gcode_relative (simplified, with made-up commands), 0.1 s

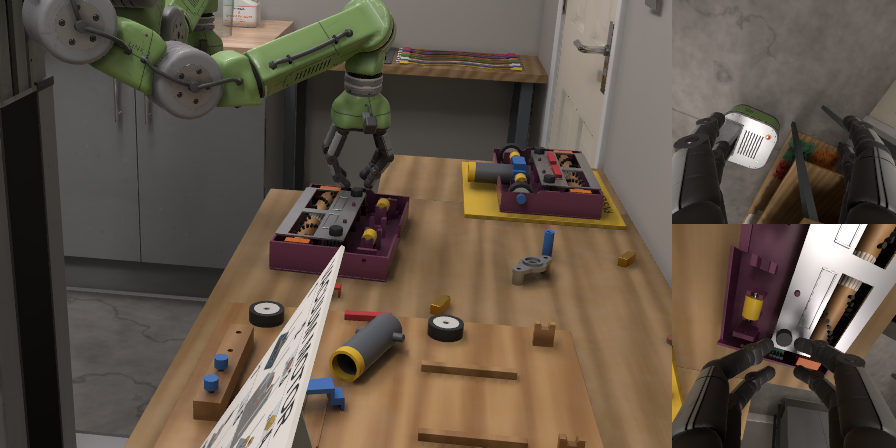R 455 111 74, -4 13 -99, -96 -28 0, 22, tips 18 -19 147, 18 19 147, -18 19 147, -18 -19 147. L 90 529 85, 0 0 -100, 92 39 0, 126, tips 18 74 147, 18 -74 147, -18 -74 147, -18 74 147. Base. Camera 557 -1329 524, -9 93 -35, 99 11 4

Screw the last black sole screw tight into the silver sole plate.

T1 G91 G1 X-2.8 Y-2.1 Z0.1 A0.0 B0.0 C11.6 S21.8
